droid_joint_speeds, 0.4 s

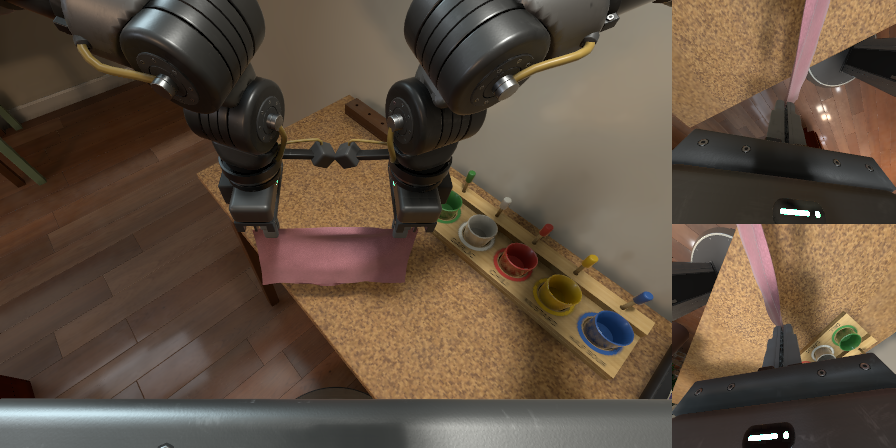R joints 115 13 -106 128 -67 14 114, 389 -96 1031, 0 -1 -100, 100 0 0, 2. L joints 114 14 -104 128 -69 13 113, 390 99 1030, 0 0 -100, -100 0 0, 2. Torso joints 757. Base. Head 0 56. Camera 120 1 1441, 56 0 -83, 0 -100 0

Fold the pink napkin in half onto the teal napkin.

[0.00, 0.02, 0.00, -0.01, 0.01, -0.01, -0.02, 0.96, -0.01, 0.00, -0.01, -0.02, 0.00, 0.00, -0.02, 0.95, 0.000, 0.001, 0.000, -0.216, 0.00, 0.00]
